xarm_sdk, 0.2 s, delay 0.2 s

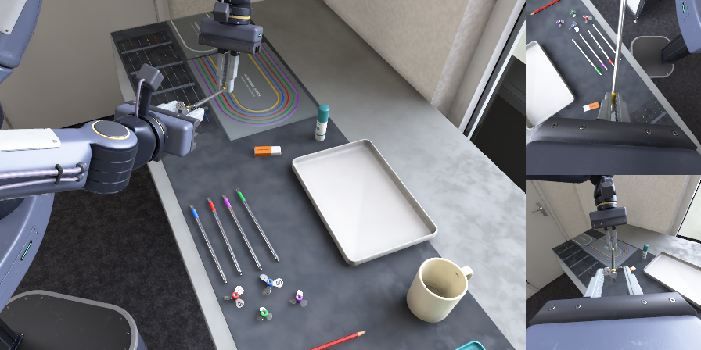R 457 237 287, 10 90 -42, 99 -13 -4, 35. L 476 408 216, -4 -43 -90, -99 11 0, 7. Camera 690 -293 777, -12 65 -75, 98 20 1
right.set_servo_cartesian([457.2, 236.7, 286.6, -174.2, -64.9, 77.0])
right.set_gripper_position(272)
left.set_servo_cartesian([476.3, 408.2, 215.6, -179.8, -25.3, -96.1])
left.set_gripper_position(51)

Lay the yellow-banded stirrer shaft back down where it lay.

right.set_servo_cartesian([456.2, 237.1, 286.2, -238.6, -34.9, 154.3])
right.set_gripper_position(226)
left.set_servo_cartesian([476.1, 408.2, 215.9, -179.9, -25.3, -96.0])
left.set_gripper_position(0)
